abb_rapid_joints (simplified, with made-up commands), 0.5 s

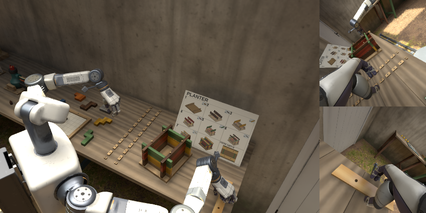R joints 76 45 -87 76 45 -87 100, 655 -396 876, 1 0 -100, 42 -91 1, 54, tips 15 12 124, 24 81 125, 6 81 125, -10 40 66, -22 39 59. L joints 85 77 -77 111 117 -70 -44, 451 286 1024, 0 0 -100, -25 97 0, 29, tips 15 -25 124, 24 -68 126, 6 -69 125, -10 -40 66, -21 -39 59. Torso joints 677. Base. Camera -14 -735 1994, 47 60 -64, 80 -60 2
T_ROB_R: MoveAbsJ [76.4,45.5,-86.6,76.4,45.1,-87.2,100.4], v10, fine, tool0;
T_ROB_R: g_MoveTo 53.7;
T_ROB_R: Set_thumb [14.6,12.4,124.1];
T_ROB_R: Set_index [23.6,81.1,125.4];
T_ROB_R: Set_middle [6.0,81.2,124.9];
T_ROB_R: Set_ring [-9.9,40.2,65.8];
T_ROB_R: Set_little [-21.5,39.3,59.5];
T_ROB_L: MoveAbsJ [85.1,77.0,-77.1,111.2,116.8,-70.2,-43.9], v10, fine, tool0;
T_ROB_L: g_MoveTo 28.5;
T_ROB_L: Set_thumb [14.8,-25.1,124.2];
T_ROB_L: Set_index [23.7,-68.3,125.6];
T_ROB_L: Set_middle [6.0,-68.9,125.3];
T_ROB_L: Set_ring [-9.7,-40.3,65.9];
T_ROB_L: Set_little [-21.3,-39.0,59.3];
Set_torso [676.7];
Set_base [0.0,0.0,0.0];

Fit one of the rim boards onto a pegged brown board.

T_ROB_R: MoveAbsJ [75.3,45.1,-86.7,75.7,44.6,-86.2,100.8], v20, fine, tool0;
T_ROB_R: g_MoveTo 44.2;
T_ROB_R: Set_thumb [14.6,18.4,124.1];
T_ROB_R: Set_index [23.6,76.1,125.4];
T_ROB_R: Set_middle [6.0,77.2,124.8];
T_ROB_R: Set_little [-21.0,39.7,58.8];
T_ROB_L: g_MoveTo 28.7;
T_ROB_L: Set_thumb [14.8,-25.2,124.2];
T_ROB_L: Set_index [23.6,-68.3,125.6];
T_ROB_L: Set_middle [5.5,-69.4,125.4];
T_ROB_L: Set_ring [-9.9,-40.6,65.7];
T_ROB_L: Set_little [-20.6,-39.1,59.0];
Set_base [0.0,-0.1,0.0];
